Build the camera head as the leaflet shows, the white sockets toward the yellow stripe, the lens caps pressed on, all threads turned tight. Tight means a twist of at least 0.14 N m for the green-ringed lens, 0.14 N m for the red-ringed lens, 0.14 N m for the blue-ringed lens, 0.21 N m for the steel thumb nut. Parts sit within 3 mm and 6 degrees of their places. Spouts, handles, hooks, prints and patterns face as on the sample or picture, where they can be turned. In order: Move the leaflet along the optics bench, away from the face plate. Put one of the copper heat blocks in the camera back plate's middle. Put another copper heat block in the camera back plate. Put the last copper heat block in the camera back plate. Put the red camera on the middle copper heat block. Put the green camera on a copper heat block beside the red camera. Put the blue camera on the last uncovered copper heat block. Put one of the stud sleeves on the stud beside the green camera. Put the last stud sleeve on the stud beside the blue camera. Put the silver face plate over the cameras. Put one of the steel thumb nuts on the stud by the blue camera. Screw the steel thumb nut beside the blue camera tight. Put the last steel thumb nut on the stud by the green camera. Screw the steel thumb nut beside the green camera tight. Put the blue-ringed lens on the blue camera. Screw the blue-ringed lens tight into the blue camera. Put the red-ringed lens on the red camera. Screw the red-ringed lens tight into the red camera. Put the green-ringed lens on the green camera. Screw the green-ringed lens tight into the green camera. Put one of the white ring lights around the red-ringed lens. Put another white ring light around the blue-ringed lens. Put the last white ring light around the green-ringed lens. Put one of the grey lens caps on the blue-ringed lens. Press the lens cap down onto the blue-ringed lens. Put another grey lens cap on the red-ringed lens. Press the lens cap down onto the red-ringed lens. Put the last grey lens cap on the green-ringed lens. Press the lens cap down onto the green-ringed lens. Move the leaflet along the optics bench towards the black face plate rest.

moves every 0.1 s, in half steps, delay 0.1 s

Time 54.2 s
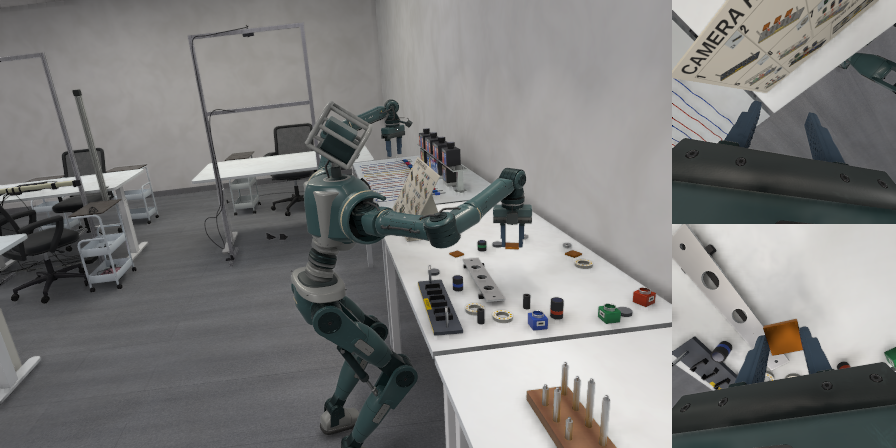C519 R619660596500600500594500466039e557625557 L556616793500600500423500437056e485587790

B502494434
B503494429
B503495426
B503495425
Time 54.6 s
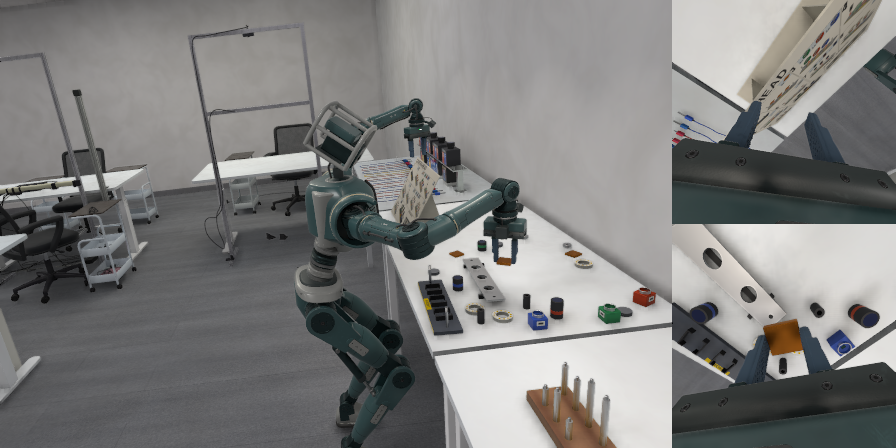C519 R604660567500600500585500448039e535625542 L581616774500600500412500453056e511587785

B503494427
B503494431
B502495436
B502496444
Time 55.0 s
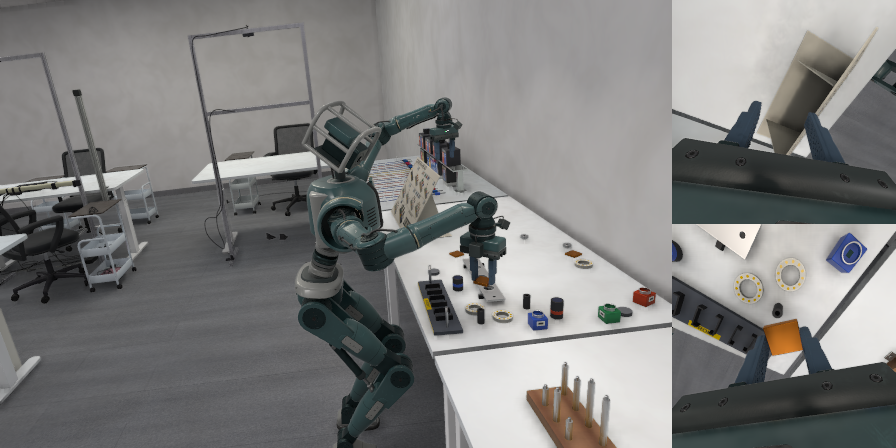C519 R580660540500600500571500430039e507625531 L604616746500600500403500474056e539587773

B502497453
B501497464
B501498475
B500499488
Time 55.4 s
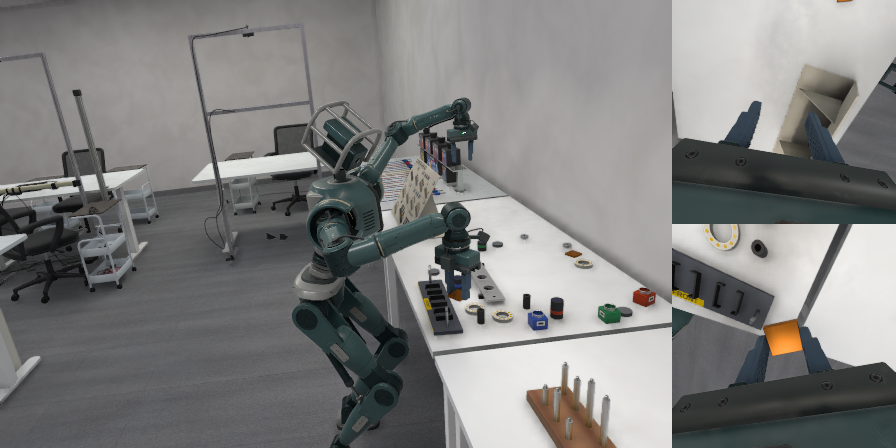C519 R559660525500600500559500419039e485625527 L616616724500600500400500490056e556587760

hold
hold
hold
hold
